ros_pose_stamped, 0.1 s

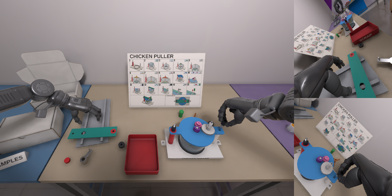R 409 -266 165, 5 2 -100, 94 34 5, 10, tips 15 34 124, 24 58 126, 6 58 126, -10 41 58, -21 41 52. L 439 315 75, 2 -5 -100, -34 94 -5, 68, tips 15 -5 124, 24 -88 125, 6 -88 125, -10 -40 66, -21 -40 59. Base. Camera 85 7 546, 75 6 -66, 8 -100 0
right_pose: {position: {x: 0.4085, y: -0.2660, z: 0.1654}, orientation: {x: 0.573, y: 0.819, z: 0.023, w: 0.014}}
right_gripper: {position: 0.0096}
right_thumb: {thumb_x: 0.0153, thumb_y: 0.0336, thumb_z: 0.1243}
right_index: {index_x: 0.0236, index_y: 0.0581, index_z: 0.1256}
right_middle: {middle_x: 0.0059, middle_y: 0.0583, middle_z: 0.1255}
right_ring: {ring_x: -0.0096, ring_y: 0.0414, ring_z: 0.0579}
right_little: {little_x: -0.0214, little_y: 0.0406, little_z: 0.0525}
left_pose: {position: {x: 0.4387, y: 0.3149, z: 0.0748}, orientation: {x: -0.173, y: 0.985, z: -0.027, w: 0.004}}
left_gripper: {position: 0.0684}
left_thumb: {thumb_x: 0.0151, thumb_y: -0.0050, thumb_z: 0.1242}
left_index: {index_x: 0.0237, index_y: -0.0883, index_z: 0.1254}
left_middle: {middle_x: 0.0065, middle_y: -0.0885, middle_z: 0.1253}
left_ring: {ring_x: -0.0099, ring_y: -0.0402, ring_z: 0.0662}
left_little: {little_x: -0.0211, little_y: -0.0395, little_z: 0.0594}
base: {forward: 0.0000, left: 0.0000, turn_left: 0.000}

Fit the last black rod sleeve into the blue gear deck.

right_pose: {position: {x: 0.4083, y: -0.2665, z: 0.1617}, orientation: {x: 0.573, y: 0.819, z: 0.023, w: 0.014}}
right_gripper: {position: 0.0000}
right_thumb: {thumb_x: 0.0153, thumb_y: 0.0361, thumb_z: 0.1233}
right_index: {index_x: 0.0236, index_y: 0.0556, index_z: 0.1245}
right_middle: {middle_x: 0.0060, middle_y: 0.0566, middle_z: 0.1250}
right_ring: {ring_x: -0.0096, ring_y: 0.0418, ring_z: 0.0593}
right_little: {little_x: -0.0214, little_y: 0.0406, little_z: 0.0540}
left_pose: {position: {x: 0.4387, y: 0.3149, z: 0.0748}, orientation: {x: -0.173, y: 0.985, z: -0.027, w: 0.003}}
left_gripper: {position: 0.0685}
left_thumb: {thumb_x: 0.0151, thumb_y: -0.0051, thumb_z: 0.1242}
left_index: {index_x: 0.0236, index_y: -0.0887, index_z: 0.1252}
left_middle: {middle_x: 0.0065, middle_y: -0.0888, middle_z: 0.1252}
left_ring: {ring_x: -0.0100, ring_y: -0.0402, ring_z: 0.0659}
left_little: {little_x: -0.0208, little_y: -0.0395, little_z: 0.0594}
base: {forward: 0.0000, left: 0.0001, turn_left: 0.000}
